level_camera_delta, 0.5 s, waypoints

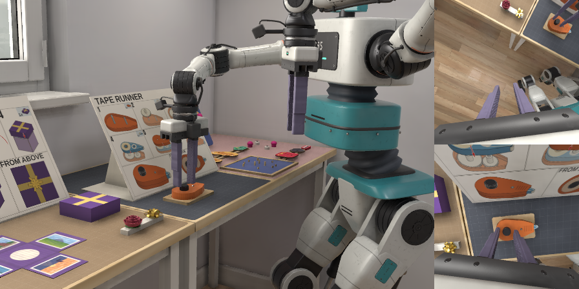R -79 370 1364, 0 100 1, 70 0 71, 38. L 168 176 1096, 0 100 0, -8 0 100, 38. Base. Camera 423, 0 19 98, 100 -2 0

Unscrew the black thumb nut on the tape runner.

R500512500499500500500 L500500500 B500500500
